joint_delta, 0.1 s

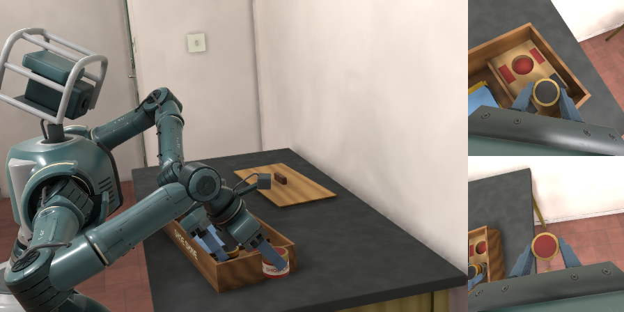R joints 125 98 -103 110 -92 76 -173, 431 -484 156, 60 6 -80, 9 -100 0, 48. L joints 119 -19 -110 90 79 -52 83, 390 -234 66, 48 -35 -80, -60 -80 -1, 48. Torso joints 252. Base. Camera 192 -1389 605, 19 95 -26, 97 -22 -8

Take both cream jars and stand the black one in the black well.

R500500501500500501500490 L479504508503477484504491 B500500500
